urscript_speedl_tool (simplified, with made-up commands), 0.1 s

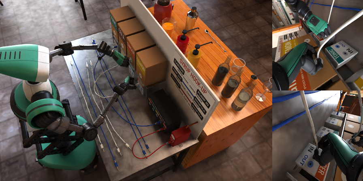R -8 1334 944, 81 53 26, -40 18 90, 1, tips 21 34 107, 19 54 108, 7 45 63, -10 42 56, -22 42 51. L -59 1204 1063, 74 52 42, -39 -17 90, 0, tips 23 -35 107, 19 -55 107, 6 -45 63, -10 -43 56, -22 -42 51. Base. Camera 2192, 0 83 56, 100 0 0

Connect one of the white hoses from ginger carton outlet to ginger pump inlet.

right: speedl(in_tool([0.006, -0.001, -0.007, 0.00, 0.00, 0.00]), a=5)
right: rq_move(254)
right: set_thumb([-0.009, -0.059, 0.060])
right: set_index([-0.011, 0.070, 0.053])
right: set_middle([0.000, -0.001, 0.020])
right: set_ring([0.001, -0.002, 0.011])
right: set_little([-0.004, -0.010, 0.011])
left: speedl(in_tool([0.001, 0.005, -0.010, 0.00, 0.00, 0.00]), a=5)
left: rq_move(255)
left: set_thumb([-0.013, 0.068, 0.043])
left: set_index([-0.020, -0.070, 0.055])
left: set_middle([0.000, 0.005, 0.026])
left: set_ring([0.004, 0.003, 0.021])
left: set_little([0.000, 0.000, 0.000])
set_base([0.004, 0.000, 0.00])
